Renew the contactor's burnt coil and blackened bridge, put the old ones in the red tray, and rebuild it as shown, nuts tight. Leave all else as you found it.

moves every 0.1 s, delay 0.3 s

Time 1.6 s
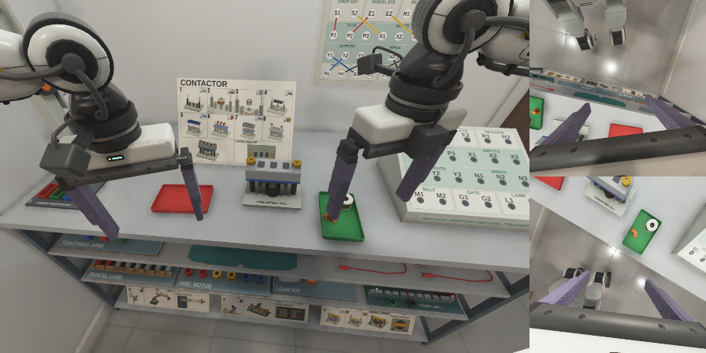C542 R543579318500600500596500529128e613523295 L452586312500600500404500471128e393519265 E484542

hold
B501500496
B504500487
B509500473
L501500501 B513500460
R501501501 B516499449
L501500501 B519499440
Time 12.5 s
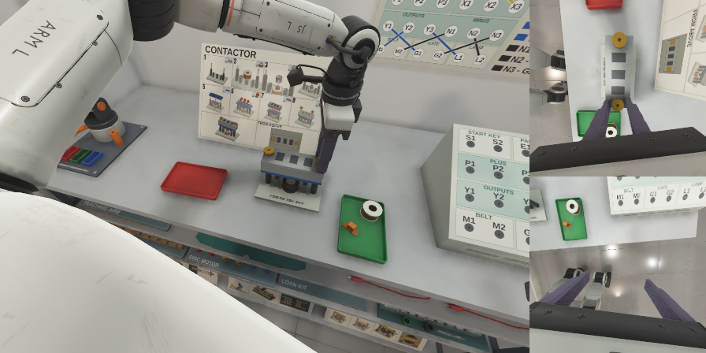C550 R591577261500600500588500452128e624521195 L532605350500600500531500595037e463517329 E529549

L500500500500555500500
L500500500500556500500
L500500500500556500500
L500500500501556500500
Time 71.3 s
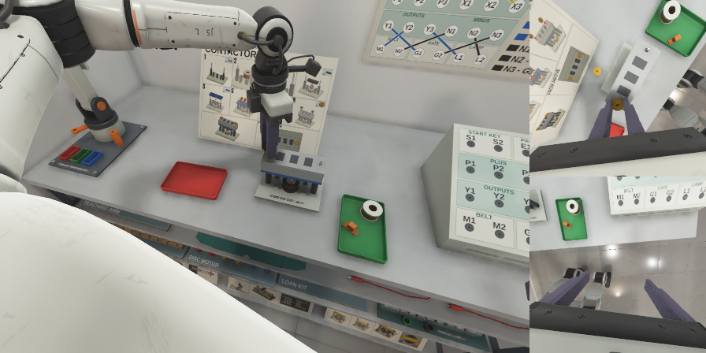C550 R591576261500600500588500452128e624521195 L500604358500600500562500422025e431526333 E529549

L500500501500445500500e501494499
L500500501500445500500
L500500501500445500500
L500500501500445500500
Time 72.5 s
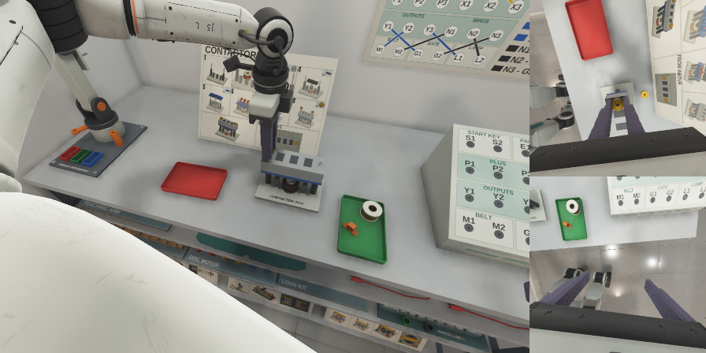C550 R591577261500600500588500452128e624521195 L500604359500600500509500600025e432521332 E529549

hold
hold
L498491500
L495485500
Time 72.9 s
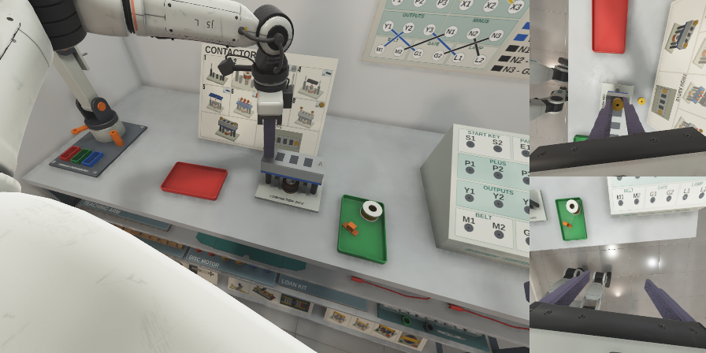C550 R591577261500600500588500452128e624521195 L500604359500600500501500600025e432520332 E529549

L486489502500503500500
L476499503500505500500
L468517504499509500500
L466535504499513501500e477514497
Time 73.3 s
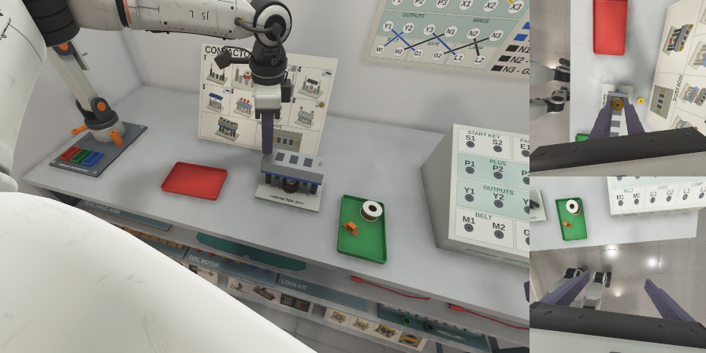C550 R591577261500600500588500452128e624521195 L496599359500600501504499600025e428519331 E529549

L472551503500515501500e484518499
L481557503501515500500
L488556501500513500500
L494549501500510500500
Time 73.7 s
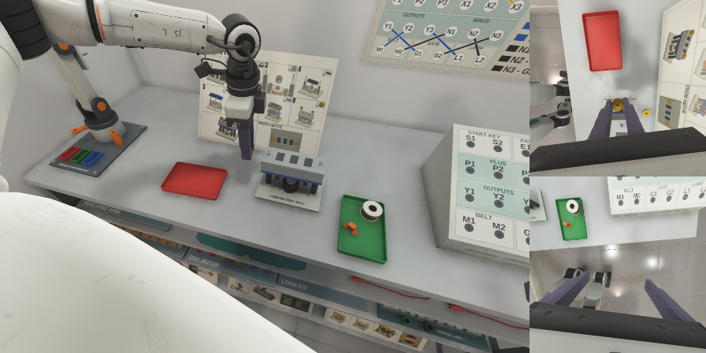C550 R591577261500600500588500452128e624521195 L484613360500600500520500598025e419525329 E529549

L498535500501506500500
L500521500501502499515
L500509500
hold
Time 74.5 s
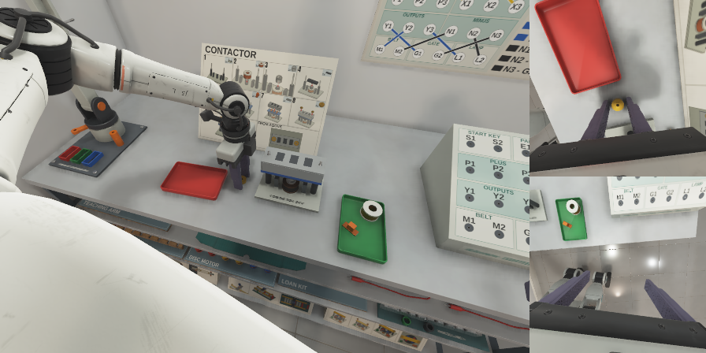C550 R591577261500600500588500452128e624521195 L480637361500600500535500594040e420535331 E529549

L501477500500499500512
L502463500
L505454499500499501512e497478496
L511447498500498501500e503475497
L517447496499497500509e507477498
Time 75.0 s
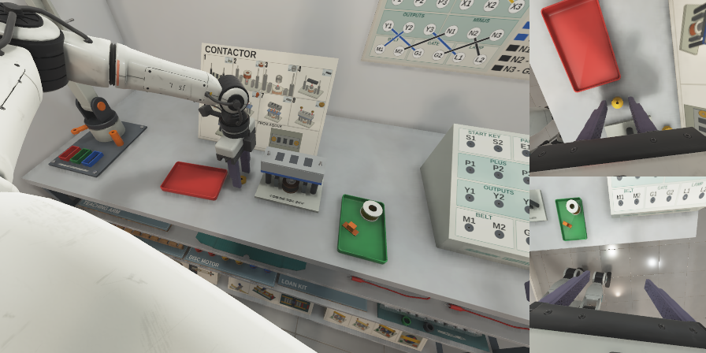C550 R591577261500600500588500452128e624521195 L481627361501600500535500594052e418531330 E529549

L524455495499497500500
L529465494
L537477492500498501500
L542488491500498500500
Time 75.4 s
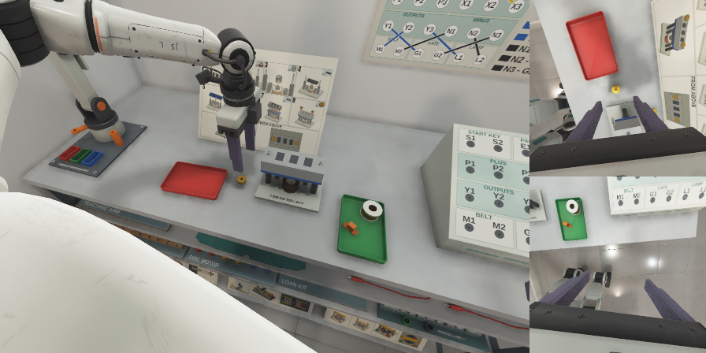C550 R591577261500600500588500452128e624521195 L486607360501600500531500595073e421521329 E529549

L545499491500498500500
L543508492500498500500
L533512494
L520511496
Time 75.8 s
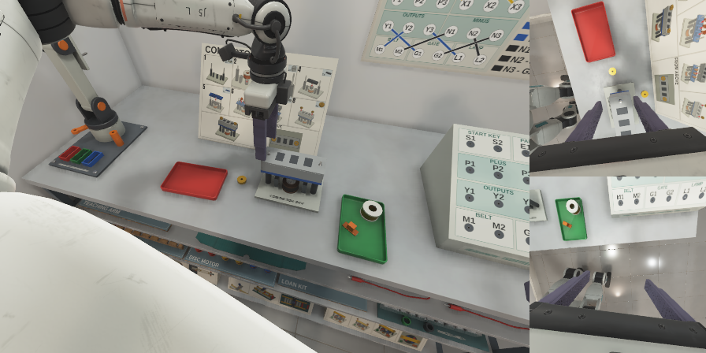C550 R591577261500600500588500452128e624521195 L503598356500600500529500596073e436518332 E529549

L509506498
hold
hold
hold
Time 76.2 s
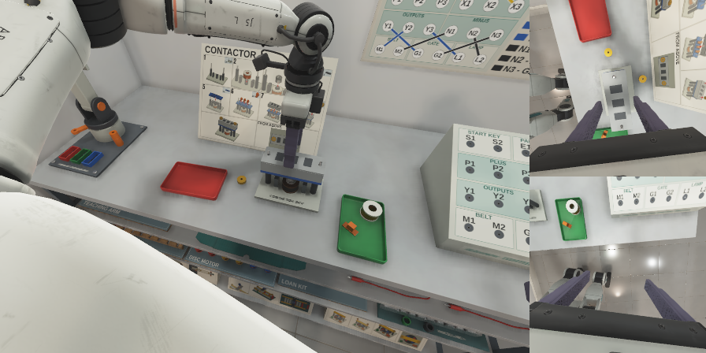C550 R591577261500600500588500452128e624521195 L516603354499600500527500596073e446520332 E529549

hold
L500510501
L500520501
L500522500
L500518500
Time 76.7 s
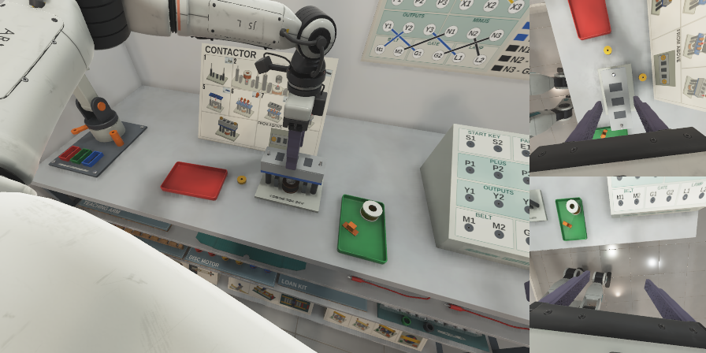C550 R591577261500600500588500452128e624521195 L516605354500600500527500596073e446521333 E529549

L500510500
L500504500
hold
L500500500500500500460
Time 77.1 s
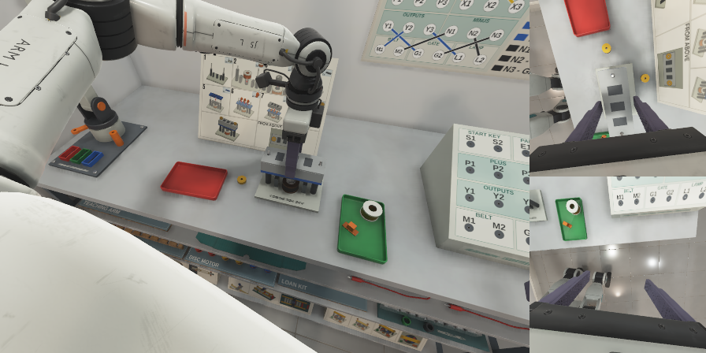C550 R591577261500600500588500452128e624521195 L516612354500600500527500596073e447524333 E529549

L500499500500500500460
L500499500500500500460
hold
hold
L500500500500500500460
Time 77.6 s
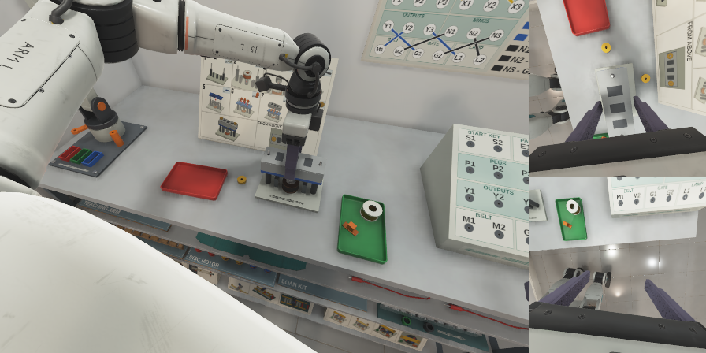C550 R591577261500600500588500452128e624521195 L516612354500600500527500596073e447524333 E529549

L500500500500500500490
L500500500500500500490
L500500500500500500490
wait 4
L500490500
L500478500
L500470500
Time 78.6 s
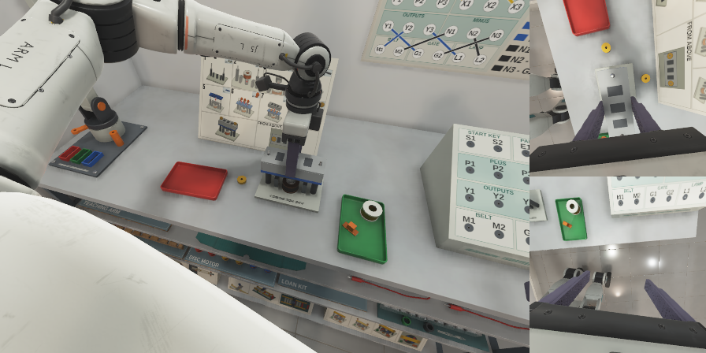C550 R591577261500600500588500452128e624521195 L516612354500600500527500596057e447524333 E529549

L500468500
L499471504
L497477510e499490497
L494490519e498496498
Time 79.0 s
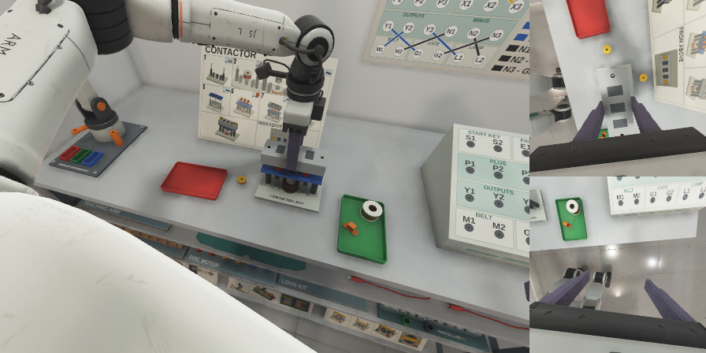C550 R591577261500600500588500452128e624521195 L516603354500600500527500596057e445519332 E529549

L490504527
L483518535
L477528541
L470534541
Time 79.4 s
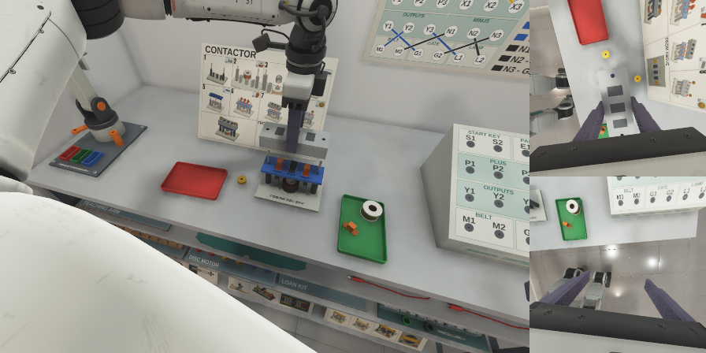C550 R591577261500600500588500452128e624521195 L514595360500600500527500596057e445518332 E529549

L464536536
L458536529
L453536521
L450535513
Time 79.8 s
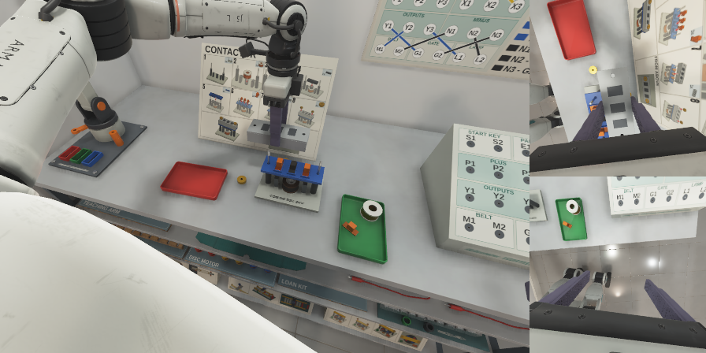C550 R591577261500600500588500452128e624521195 L500610379500600499527501596057e442528334 E529549

L452533507
L461529503
L472524500500501500500
L485519499
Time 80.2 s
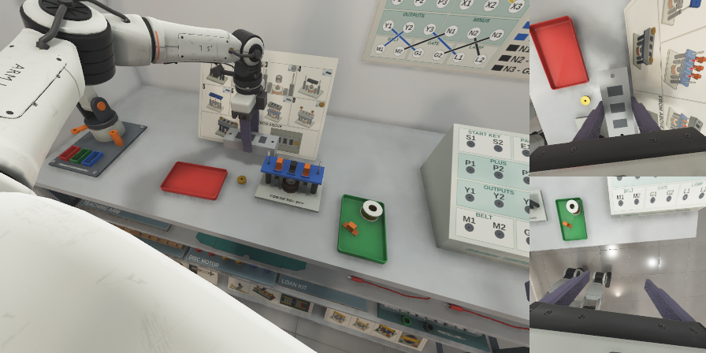C550 R591577261500600500588500452128e624521195 L482623385500600500527500596057e429535333 E529549

L496515500500500500513
L500509500
hold
hold
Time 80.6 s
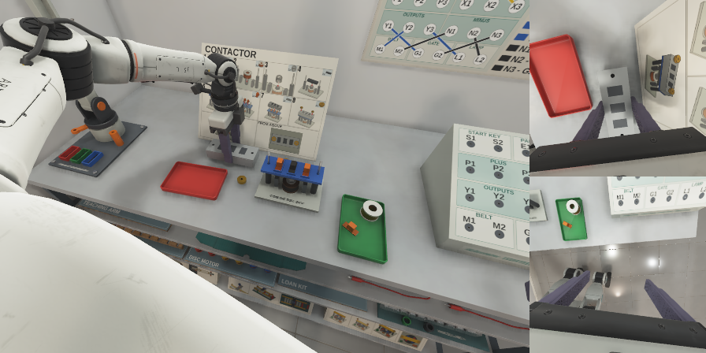C550 R591577261500600500588500452128e624521195 L471634385500600500528500596057e425539333 E529549

hold
hold
hold
hold
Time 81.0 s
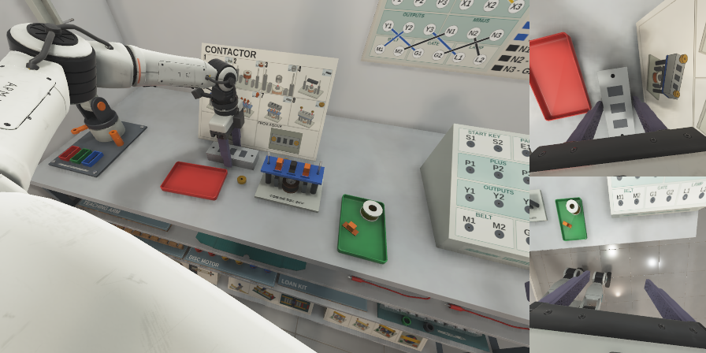C550 R591577261500600500588500452128e624521195 L471635385500600500528500596070e425539333 E529549

L500489500
L500476500e497484499
L504464498e495481498
L509458493500501500503e495479497
L519458486500508500500e500479498
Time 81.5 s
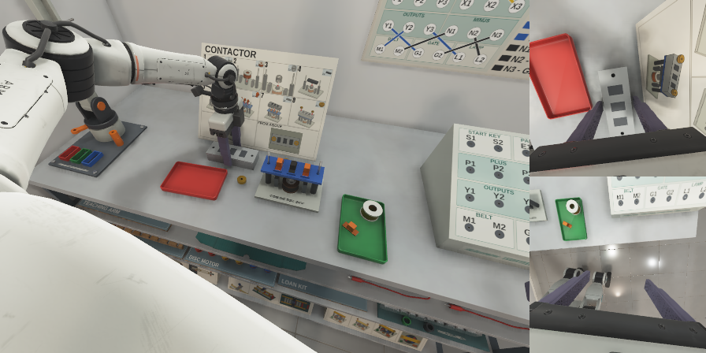C550 R591577261500600500588500452128e624521195 L472628385500600500528500596070e425537333 E529549

L527463480500518501500e505483499
L527475481499532501500e508490500
L521486485499542500500e508494501
L517492488499547500500
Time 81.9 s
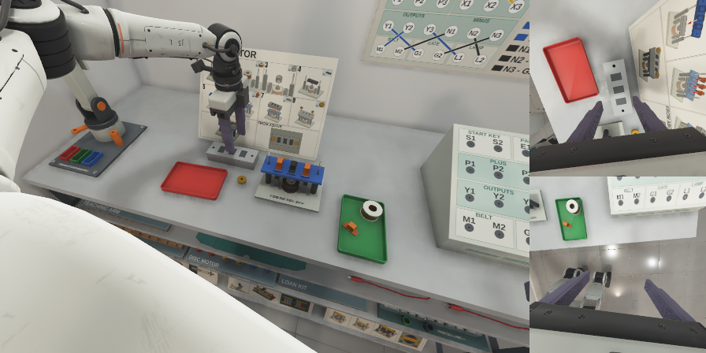C550 R591577261500600500588500452128e624521195 L479612379500600501541499591073e424528332 E529549

L517493488500548500500
L518494487500548500500
L518495488500548500500
L518496488500548500500
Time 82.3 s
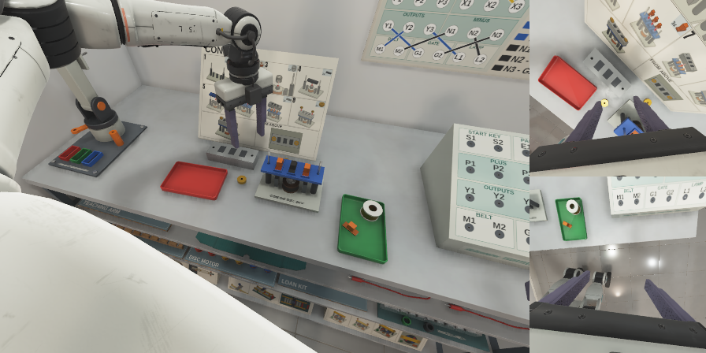C550 R591577261500600500588500452128e624521195 L488607374500600500589500545073e427526332 E529549

L518497487500547500500
L518497487500547500500
L518498487500548500500e510498501
L517499487499548500500
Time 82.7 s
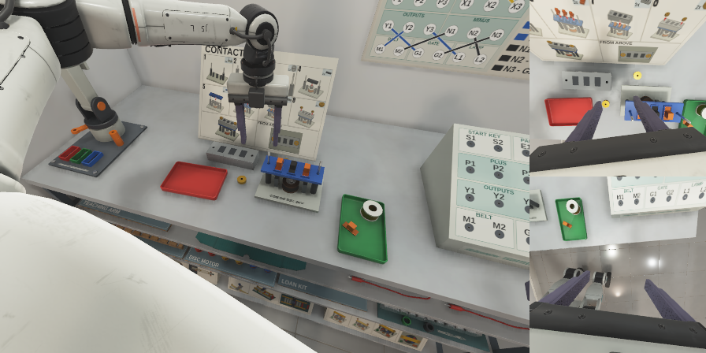C550 R591577261500600500588500452128e624521195 L496605368500600500597500474073e431526333 E529549

L518499488499548500500
L518499488500548500500
L518500487500547500500
L518501487500545500500
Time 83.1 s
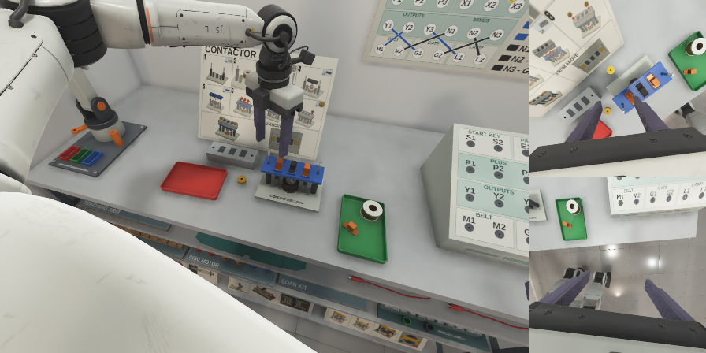C550 R591577261500600500588500452128e624521195 L504605362500600500554500416073e436527333 E529549

L518502487500541500500
L516503488500530500500
L515504489500517500500e511500500
L509503494500507499500e507498500
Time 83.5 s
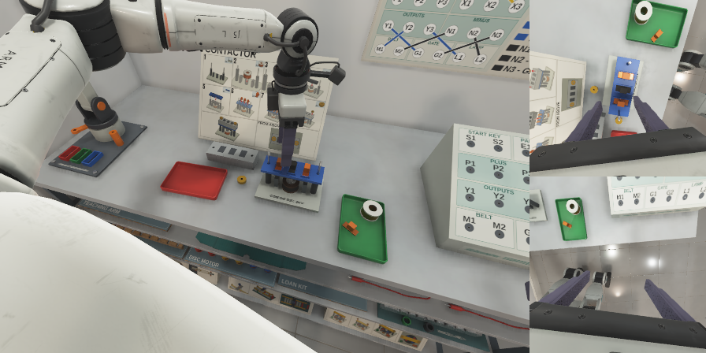C550 R591577261500600500588500452128e624521195 L512605357500600500489500401073e441528334 E529549

hold
L500500500500500500500
hold
L500502500
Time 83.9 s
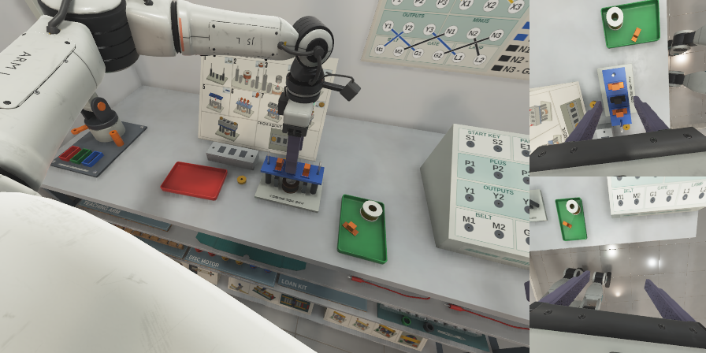C550 R591577261500600500588500452128e624521195 L516606354500600500473500404073e444528334 E529549

L499511500
L499520500
L500522500
L501519500
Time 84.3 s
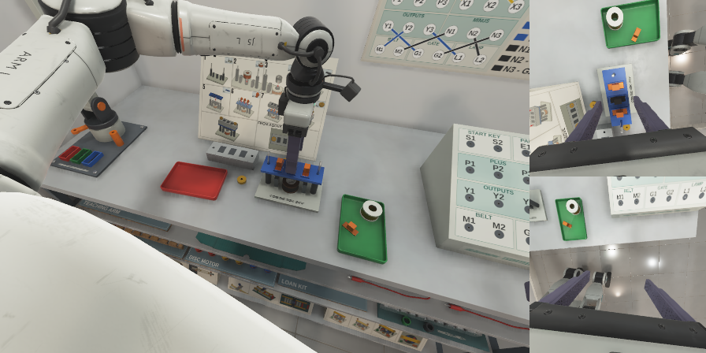C550 R591577261500600500588500452128e624521195 L516610354500600500473500404073e444529334 E529549

L501511500
L500504500
hold
L500500500500500500460
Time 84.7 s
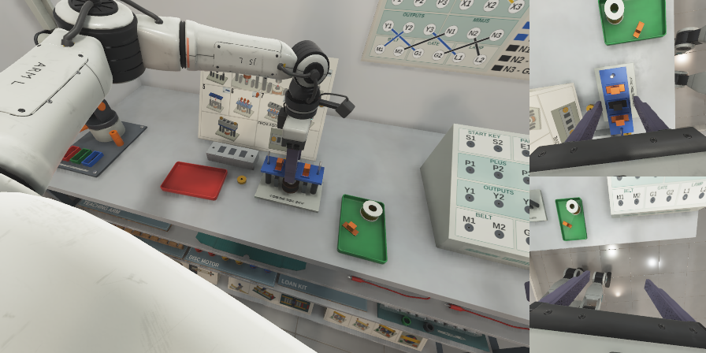C550 R591577261500600500588500452128e624521195 L516616354500600500473500404073e445533335 E529549

L500500500499500500460
L500500500499500500460
L500499500500500500500
L500499500501500500460
L500499500500500500490
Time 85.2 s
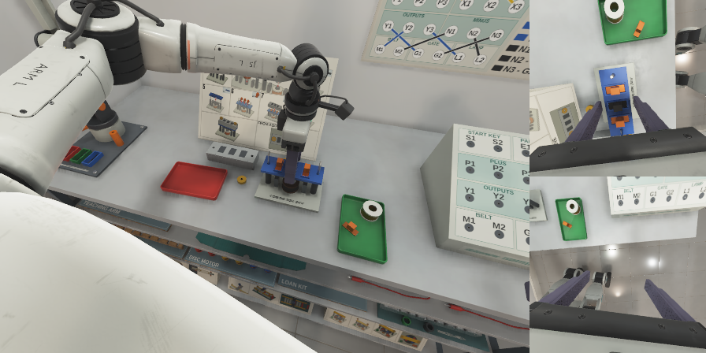C550 R591577261500600500588500452128e624521195 L516616354500600500473500404070e445533335 E529549

L500500500500500500490
L500500500500500500490
hold
hold
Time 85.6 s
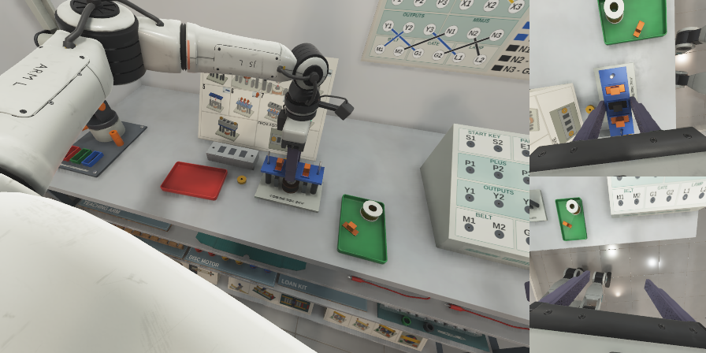C550 R591577261500600500588500452128e624521195 L516616354500600500473500404057e445533335 E529549

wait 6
L500490500
L500479500
L501472500
L500470499
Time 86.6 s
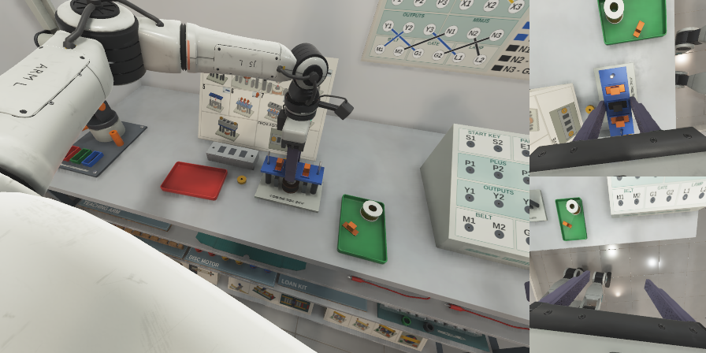C550 R591577261500600500588500452128e624521195 L516615354500600500473500404057e445532334 E529549

L500471499
L500475496
L500485487
L500496478
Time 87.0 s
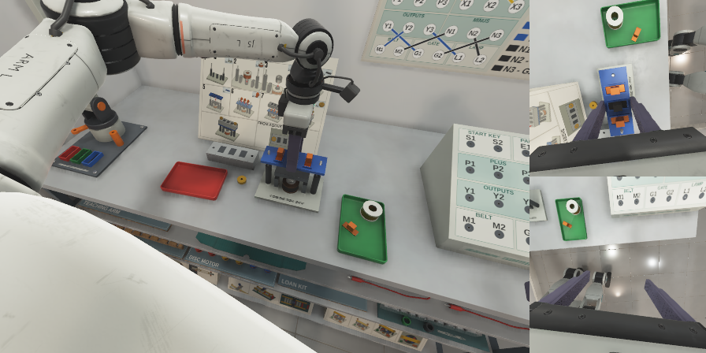C550 R591577261500600500588500452128e624521195 L516602354500600500473500404057e444527334 E529549

L500510467e497499500
L501522458e498501500
L501533457
L501540460
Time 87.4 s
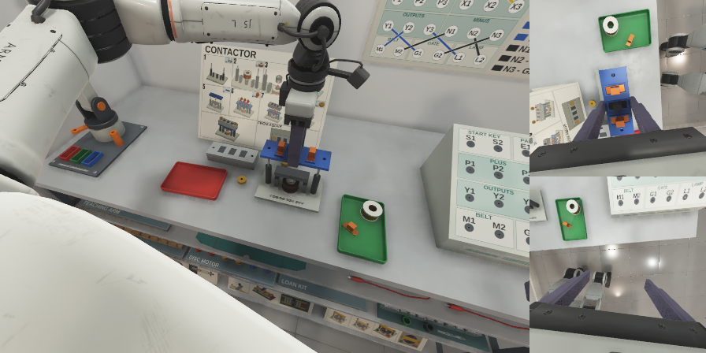C550 R591577261500600500588500452128e624521195 L516601344500600500473500404057e442525334 E529549

L500546467
L500549475
L500546484
L500539491
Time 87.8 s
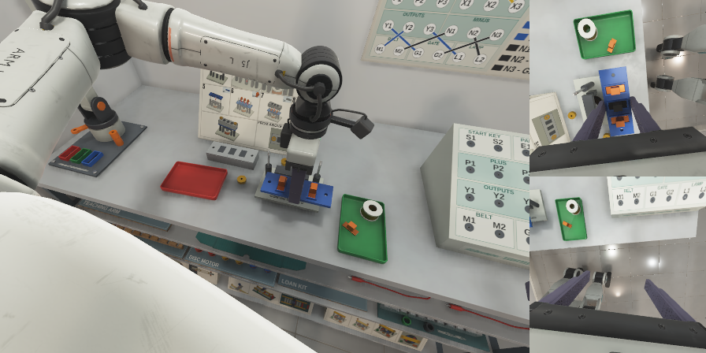C550 R591576261500600500588500452128e624521195 L516618327499600500473500404057e445530334 E529549

L500527497500501499500
L500517500500501499513
L500507500500500500500
L500502500
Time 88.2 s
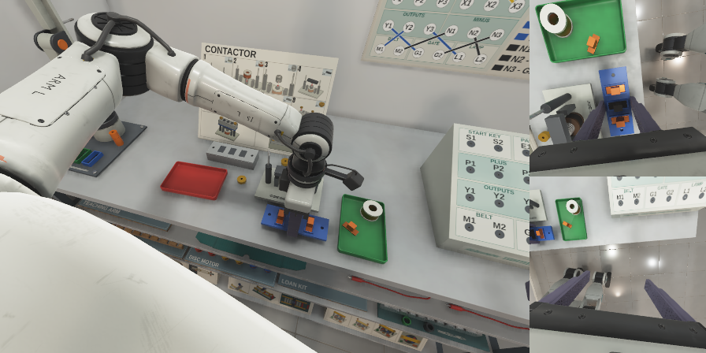C550 R591576261500600500588500452128e624521195 L516634323499600500473500404057e448539335 E529549

hold
hold
hold
L500490500
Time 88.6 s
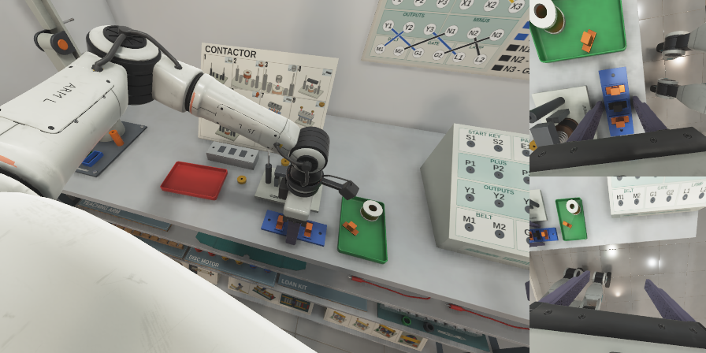C550 R591577261500600500588500452128e624521195 L516637323500600500472500404070e448541335 E529549

L500479500500500500495
L500471502e494481500
L500468504500500500484
L500467513
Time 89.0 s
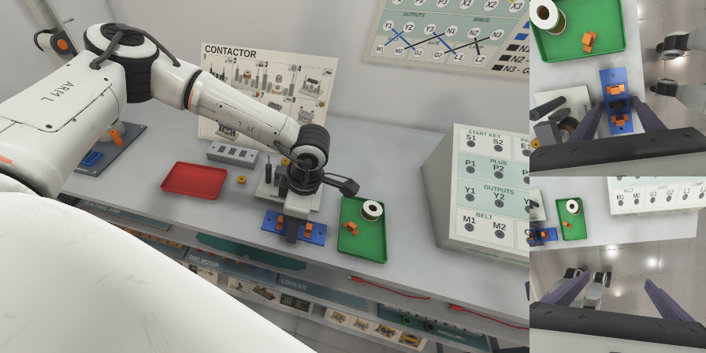C550 R591577261500600500588500452128e624521195 L516633323500600500472500404070e447538335 E529549

L500468524500500500474
L499474537
L499481547
L499491549
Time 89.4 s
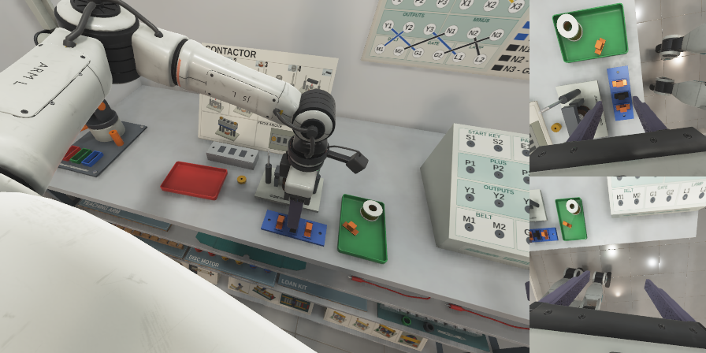C550 R591576261500600500588500452128e624521195 L516617331500600500472500404070e444531335 E529549

L500499544
L500504532
L500505520
L500504510
